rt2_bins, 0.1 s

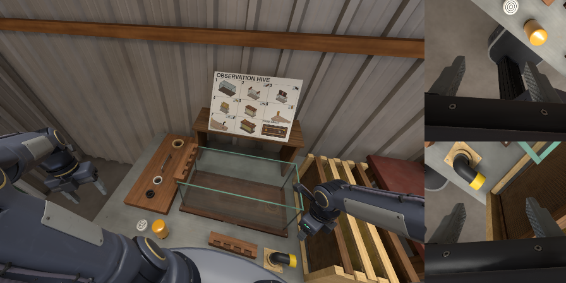R 309 -265 277, -4 -11 -99, 73 -68 5, 76. L 210 481 376, -10 -12 -99, 55 -83 5, 74. Base. Camera 50 19 891, 69 16 -70, 23 -97 0

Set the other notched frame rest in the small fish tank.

0 124 144 117 127 128 140 79 142 125 131 129 125 113 83 128 128 128
